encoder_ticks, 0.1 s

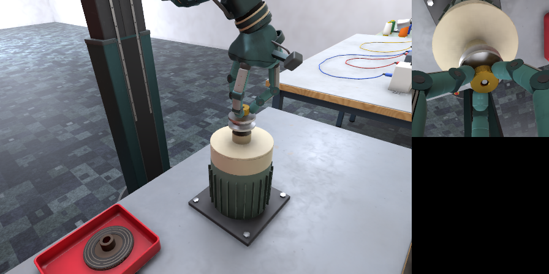R joints 30 41 59 29 -85 115, 554 -235 995, -12 -8 -99, -80 -58 15, 24, tips 0 -16 150, 20 12 152, -18 11 152. Torso joints 830. Base. Camera 774 -670 1224, -51 68 -53, 82 57 -5
2390,2509,2714,2374,1076,3362,24,0,-16,150,20,12,152,-18,11,152,830,0,0,2048

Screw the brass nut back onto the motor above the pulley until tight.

2394,2506,2723,2371,1070,3365,20,0,-17,150,21,12,153,-19,11,152,830,0,0,2048
